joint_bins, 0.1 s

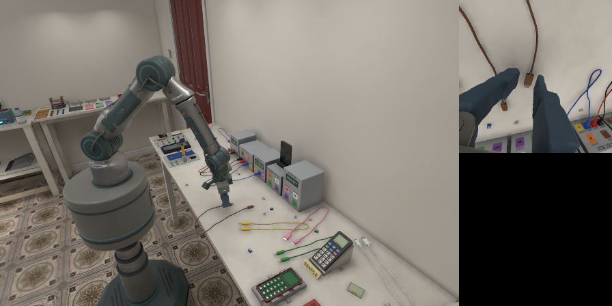R joints 41 41 114 32 30 -52, 444 -275 46, 16 21 -96, 29 92 25, 30. Torso joints 224. Base. Camera 33 -1132 776, 41 78 -47, 87 -49 -5

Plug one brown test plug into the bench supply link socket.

127 130 127 129 127 128 86 128 128 128 128
